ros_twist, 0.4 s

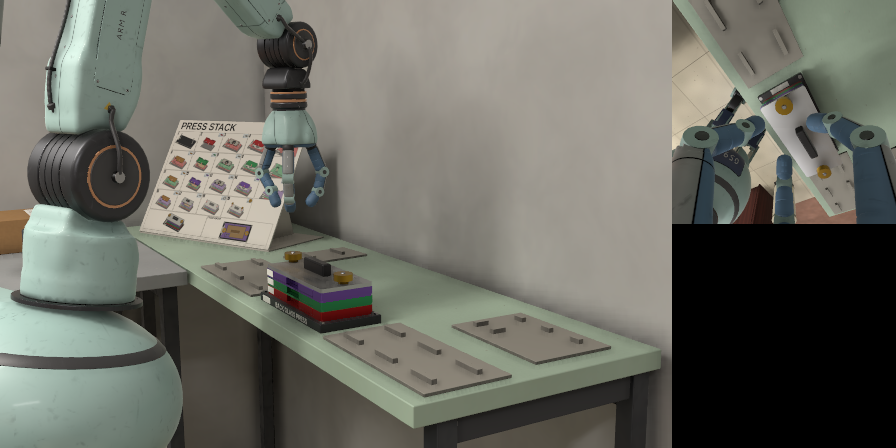R 341 -13 169, 0 0 -100, 13 -99 0, 49, tips 0 -30 146, 30 17 146, -28 17 147. Base. Camera -693 -953 374, 76 62 -17, 63 -78 -2

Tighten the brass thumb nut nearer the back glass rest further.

finished: true
